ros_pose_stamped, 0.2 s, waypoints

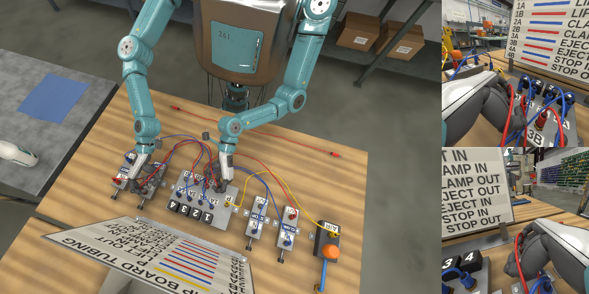R 708 -112 69, 42 58 -69, 81 -58 1, 11, tips 17 28 106, 19 65 107, 6 43 74. L 622 77 63, 57 -44 -69, -62 -79 -1, 12, tips 17 -27 106, 18 -65 107, 6 -43 73. Base. Camera 788 177 806, -39 -14 -91, -33 94 0
right_pose: {position: {x: 0.7085, y: -0.1124, z: 0.0689}, orientation: {x: -0.818, y: -0.421, z: -0.349, w: 0.176}}
right_gripper: {position: 0.0111}
right_thumb: {thumb_x: 0.0171, thumb_y: 0.0279, thumb_z: 0.1063}
right_index: {index_x: 0.0187, index_y: 0.0647, index_z: 0.1069}
right_middle: {middle_x: 0.0062, middle_y: 0.0432, middle_z: 0.0737}
left_pose: {position: {x: 0.6218, y: 0.0772, z: 0.0631}, orientation: {x: 0.869, y: -0.301, z: 0.372, w: 0.125}}
left_gripper: {position: 0.0117}
left_thumb: {thumb_x: 0.0174, thumb_y: -0.0275, thumb_z: 0.1063}
left_index: {index_x: 0.0184, index_y: -0.0649, index_z: 0.1072}
left_middle: {middle_x: 0.0062, middle_y: -0.0434, middle_z: 0.0729}
base: {forward: 0.0000, left: 0.0000, turn_left: 0.000}

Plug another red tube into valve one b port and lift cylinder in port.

right_pose: {position: {x: 0.7078, y: -0.1131, z: 0.0519}, orientation: {x: -0.821, y: -0.415, z: -0.342, w: 0.191}}
right_gripper: {position: 0.0123}
right_thumb: {thumb_x: 0.0170, thumb_y: 0.0270, thumb_z: 0.1066}
right_index: {index_x: 0.0158, index_y: 0.0676, index_z: 0.1089}
right_middle: {middle_x: 0.0064, middle_y: 0.0435, middle_z: 0.0747}
left_pose: {position: {x: 0.6218, y: 0.0778, z: 0.0470}, orientation: {x: 0.873, y: -0.294, z: 0.363, w: 0.141}}
left_gripper: {position: 0.0141}
left_thumb: {thumb_x: 0.0175, thumb_y: -0.0276, thumb_z: 0.1067}
left_index: {index_x: 0.0155, index_y: -0.0679, index_z: 0.1082}
left_middle: {middle_x: 0.0062, middle_y: -0.0444, middle_z: 0.0769}
base: {forward: 0.0000, left: 0.0001, turn_left: 0.000}
